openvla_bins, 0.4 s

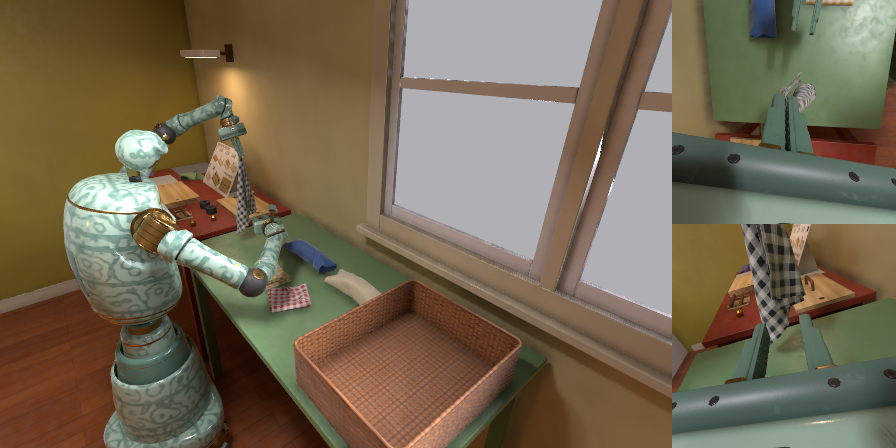R -330 -27 1562, -49 -32 81, 87 -21 44, 32. L -413 -304 1565, 32 92 23, -88 37 -30, 2. Base. Camera 819, 0 -90 -43

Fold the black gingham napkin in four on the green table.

100 118 139 130 162 145 68 128 128 128 128 128 128 0 128 128 128
